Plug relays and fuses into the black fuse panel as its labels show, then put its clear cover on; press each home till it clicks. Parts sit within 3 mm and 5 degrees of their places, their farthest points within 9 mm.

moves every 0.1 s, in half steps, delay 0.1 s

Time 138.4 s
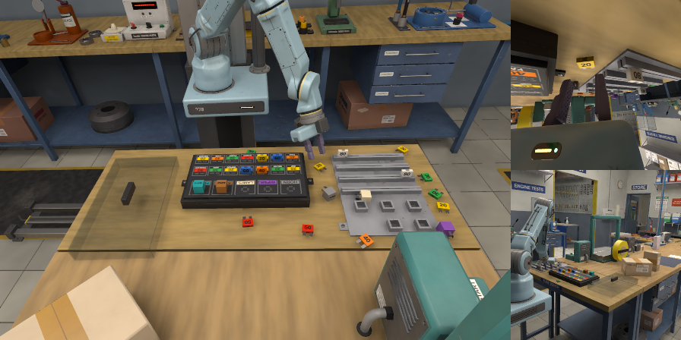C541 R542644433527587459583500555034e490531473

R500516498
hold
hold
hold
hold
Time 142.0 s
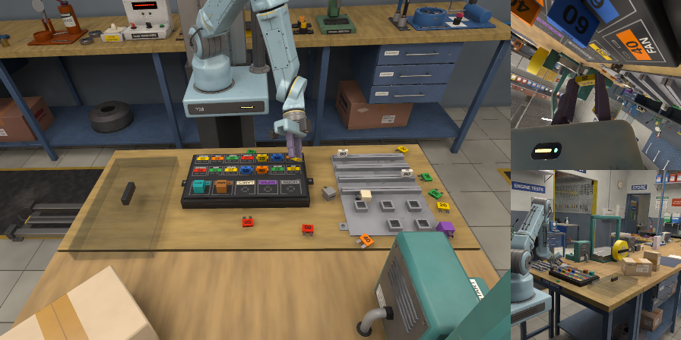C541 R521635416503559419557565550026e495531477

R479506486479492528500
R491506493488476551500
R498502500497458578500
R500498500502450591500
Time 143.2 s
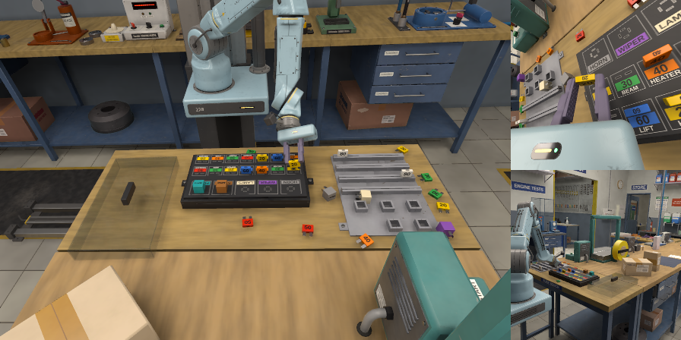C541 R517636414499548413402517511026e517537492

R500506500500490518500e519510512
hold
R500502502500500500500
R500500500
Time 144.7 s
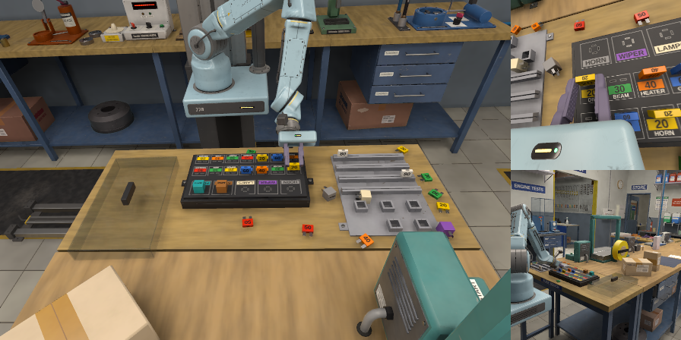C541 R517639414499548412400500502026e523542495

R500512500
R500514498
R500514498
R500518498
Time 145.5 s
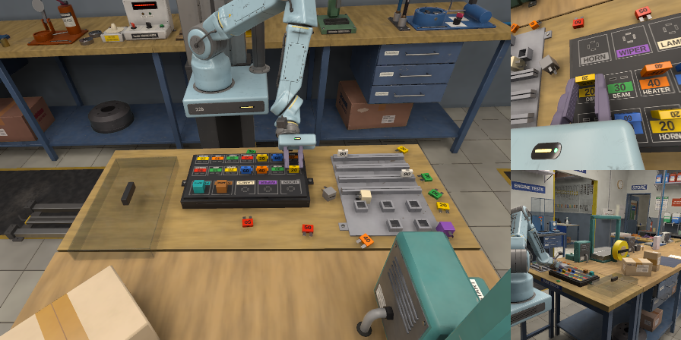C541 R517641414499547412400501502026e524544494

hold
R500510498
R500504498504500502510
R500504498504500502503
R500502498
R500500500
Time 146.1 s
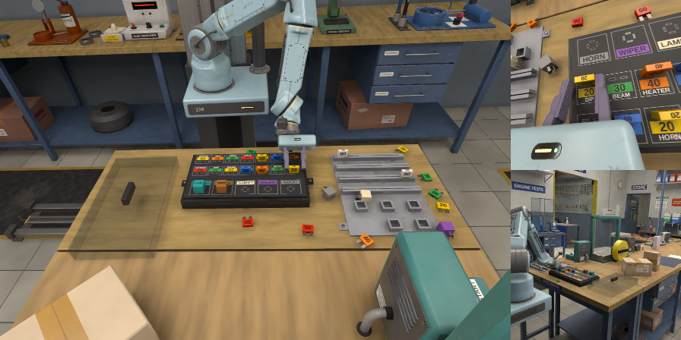C541 R517642414499548412400500502036e524544494

hold
hold
hold
hold
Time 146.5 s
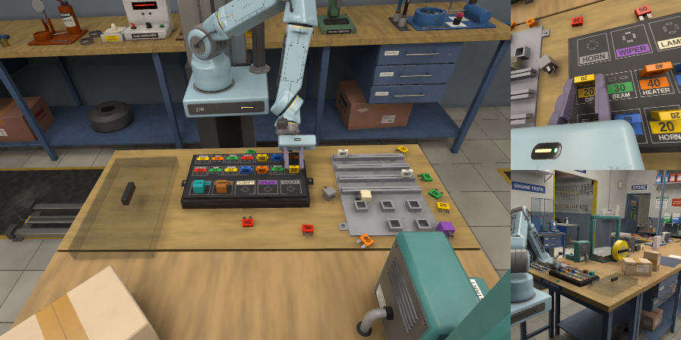C541 R517642414499549413400500502029e524544494

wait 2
R500476500
R498454504502502498500
R488456521509506493500e486452535
R475472540517514488505
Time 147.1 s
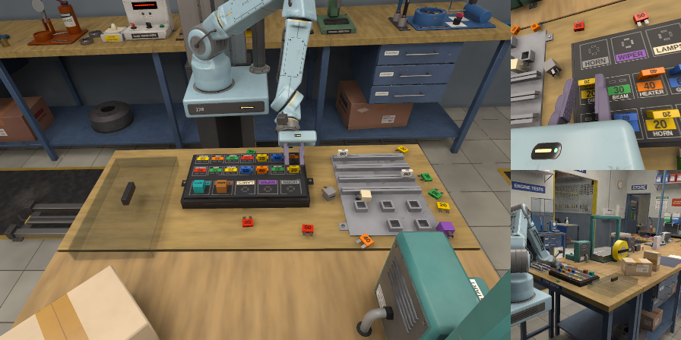C541 R516635415498550413400501503029e522537498

R463484558522520484500
R452492571524522483500
R449502577524524483500
R449512577524526485500
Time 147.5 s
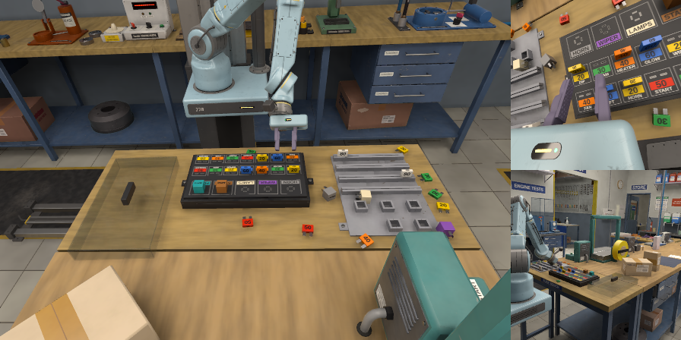C541 R507632428493564423402512518034e514525503

R451530577524526487500
R451548575524526487500e478494479
R457560564523526491500e488512462
R469562547517530488500
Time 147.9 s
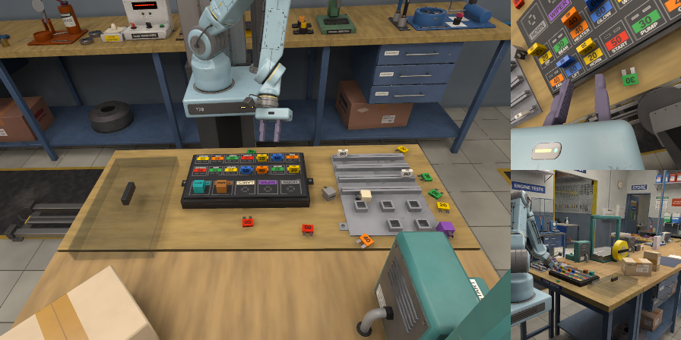C541 R497640445487577438409517539034e509524500

R485542528506550468500
R495514509492574449500
R498500500484586442500
R500500500482588442500
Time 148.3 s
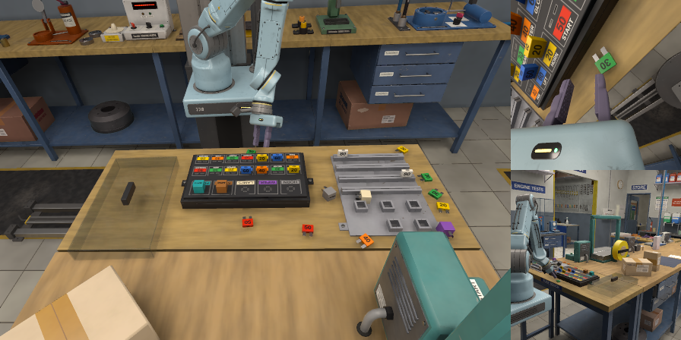C541 R494647450485582445442538572034e504525492

R500500498482588442500
R500500500482586442500e465498472
R502502500482588442500
R500502500483590440500
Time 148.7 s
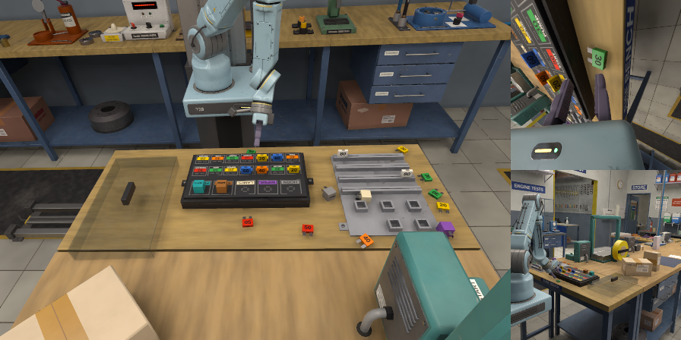C541 R494647450485582444519558580034e498524486

R500500500482588442500
R500500500484584444500
R502500500484584442500e470502477
R500500500484584442500
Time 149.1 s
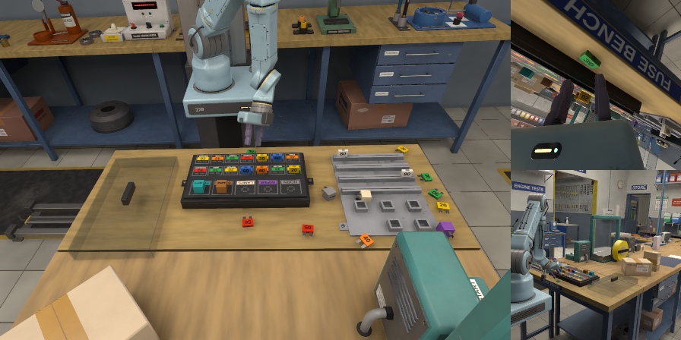C541 R494647450484582445583542538034e492524482

R498500500482584444500
R500502500484582446500
R502502500488558460500
R500500498496524483500
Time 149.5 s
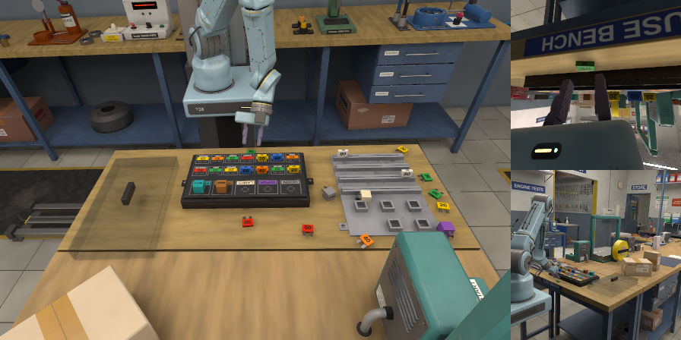C541 R494647450484582445597503477034e488525479

R500500500500504496500
hold
R500500500500500500500
hold
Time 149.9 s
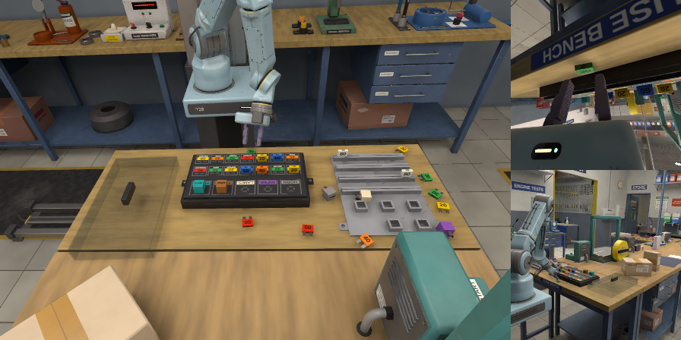C541 R494647449485582445596499472034e488525478

hold
R498510496
R499520492
R497522490
R497516492
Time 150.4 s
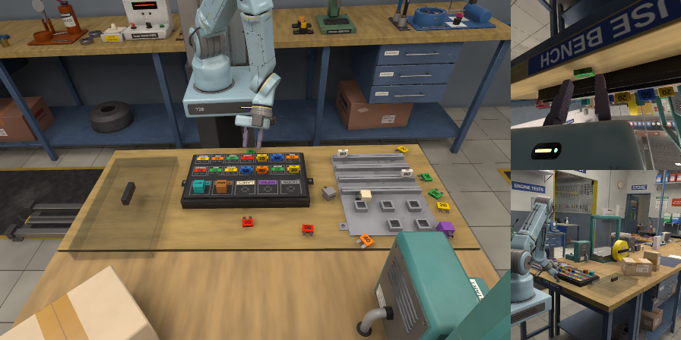C541 R494650448485582445596499472034e489528476

R498512496
R498508496
R500504498
hold
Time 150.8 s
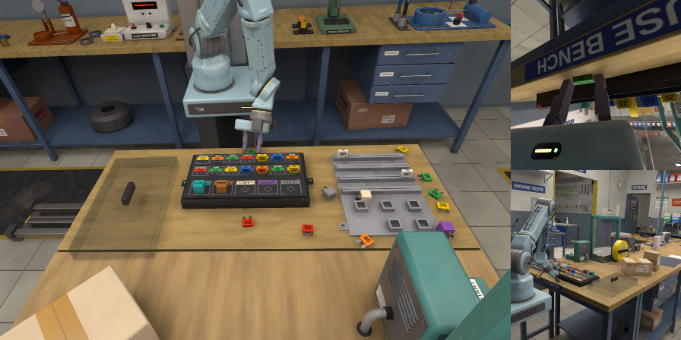C541 R493652447485582445596499472034e489530474

hold
R500500500500500500482
hold
hold
hold
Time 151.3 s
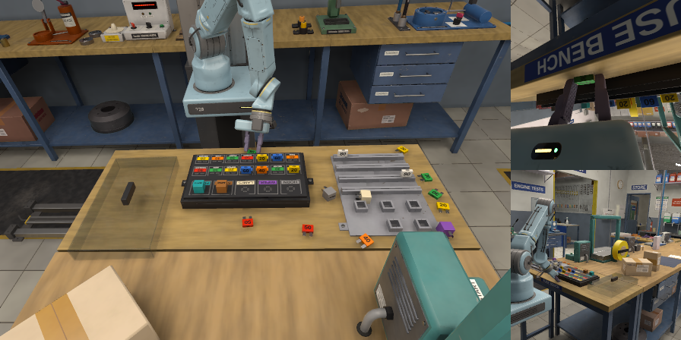C541 R493652447485582445596499472027e489530474

hold
hold
R500486500
R500470500e484472518
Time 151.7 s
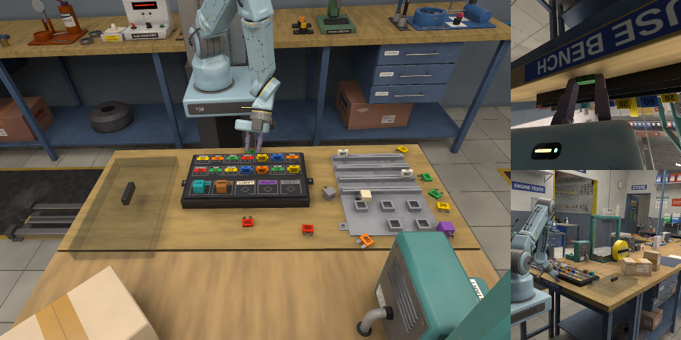C541 R493651447485582445596499472026e489529475

R500458500
R498456500502494504500
R500470500507464525500e515470544
R500490500513434546500e532488536
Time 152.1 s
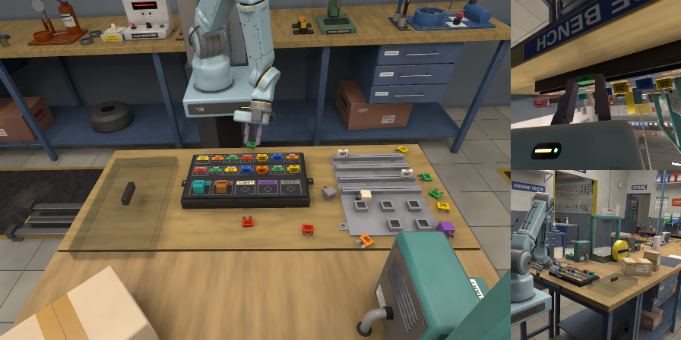C541 R493643447485582445598507483026e487521482

R502500500516418554500
R500500500516418556500
R500498500516416556500
R500500500516414558500
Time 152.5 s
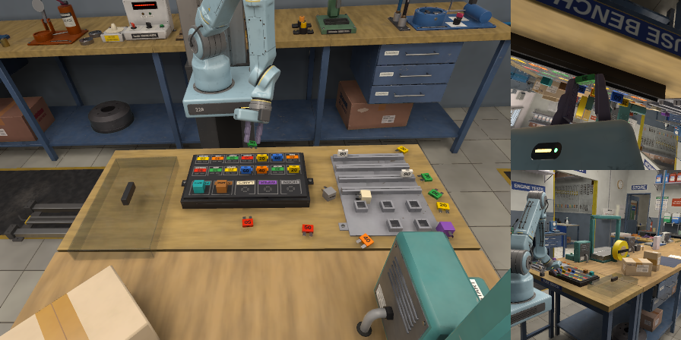C541 R494643447485582445577545545026e493521487

R498500500516414558500
R500500500517412560500
R500500500517412560500
R500500500518412558500e526504519
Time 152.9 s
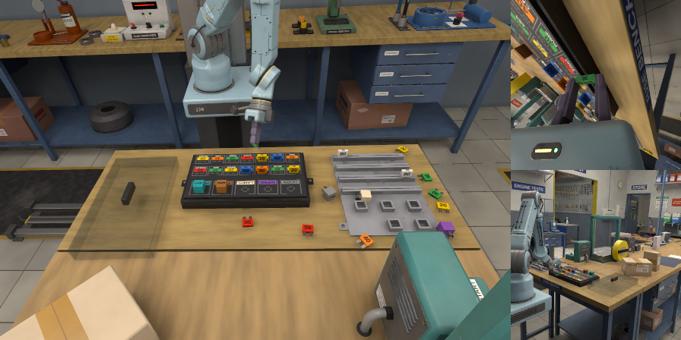C541 R493643447484582445507557582026e500521492

R500500500518412558500
R500498500516414558500
R495480493507434545500
R484460484499458526500
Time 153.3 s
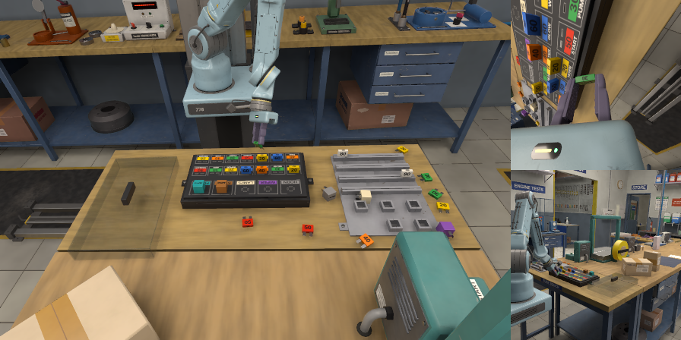C541 R493641447485581443439537570026e506522498

R469456470494468515500
R456468457490468515500e448480476
R451482450490468517500e452494460
R449490450490470519500e462504458
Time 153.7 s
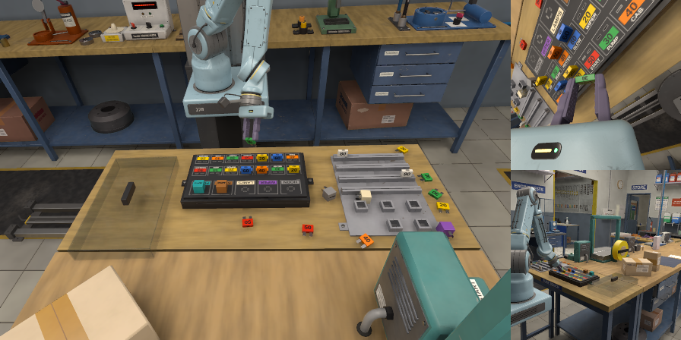C541 R484634438489576435420532550026e496518494

R451496450490472519500e469512454
R449498450488472521500e471516455
R449500450488472521500
R449502450488472521500
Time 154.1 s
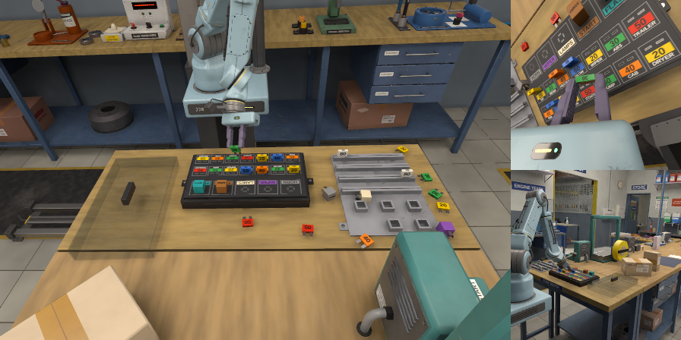C541 R473633427493568427407521529026e490521485

R449504450487472523500
R451504450487474523500
R460510461487476523500
R473514473488478521500
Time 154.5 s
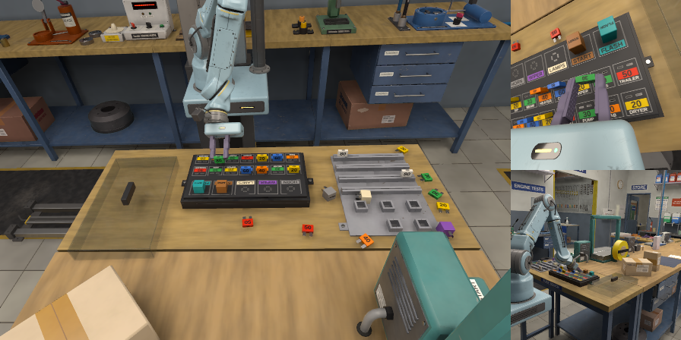C541 R463635417497560420401506508026e486527475

R487512487492486513500
R496508496
hold
R500502500500500500500
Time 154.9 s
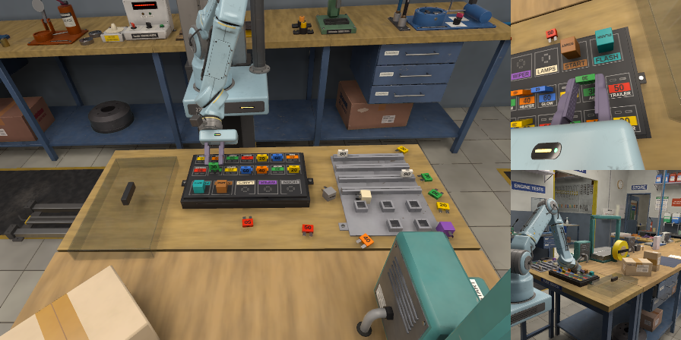C541 R461637415499557418400500502026e486531471

hold
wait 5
R500502500
R498504502
R498508502
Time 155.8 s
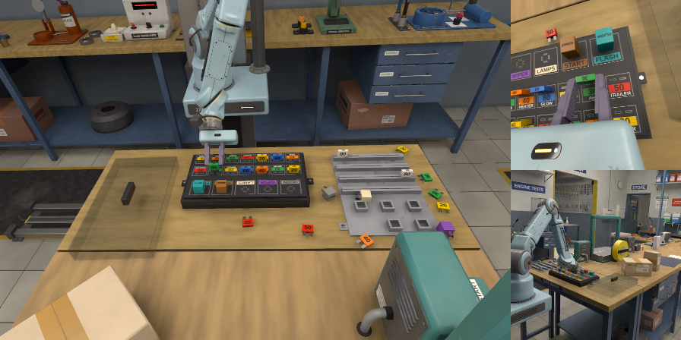C541 R461637415499557418400500502026e486532471

R500510500
R502510500
R500510500
R500512500
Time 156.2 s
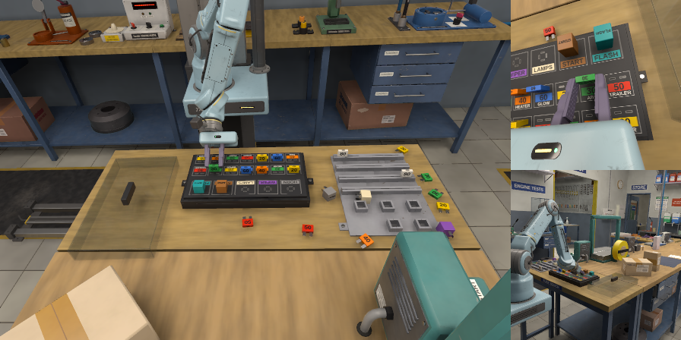C541 R461639415499557418400500502026e487534470

R500512500
R500514498
R500516498
R502518498
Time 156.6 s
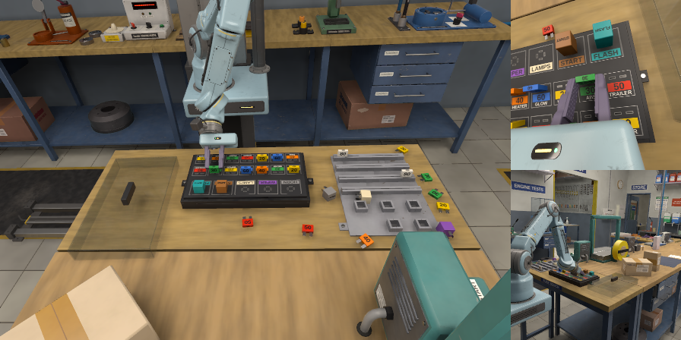C541 R461640415499556417400501502026e487535468

R502516498
hold
hold
R500508498
R500504498504500500510
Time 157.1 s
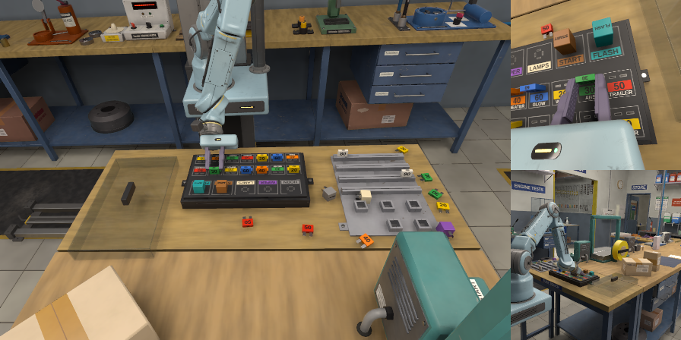C541 R461641415499556417400500502026e487536468

R500504498504500500503
R500502498
R500500500500500500500
hold
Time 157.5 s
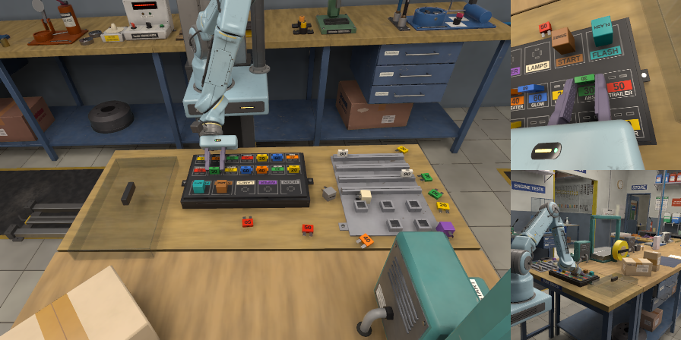C541 R461641415499557418400500502029e487536468

hold
R500476500
R502454500502500498500
R508460497508500487500
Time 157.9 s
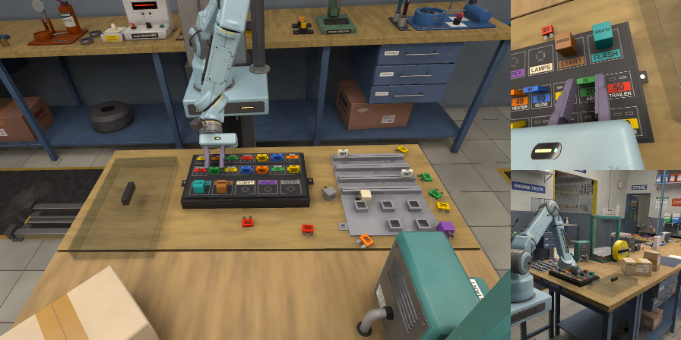C541 R461636415499558418400501502029e486531472

R519478488515500475505
R533488475519502470500
R547492471520502468500e447474506
R554498468520502468500
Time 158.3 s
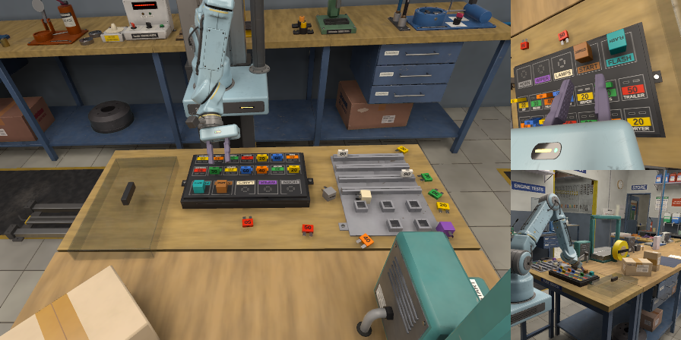C541 R468633411511566426402521504034e476523475

R552500468522502468500
R554502468522502468500
R552502468521504470500
R552504468523506470500
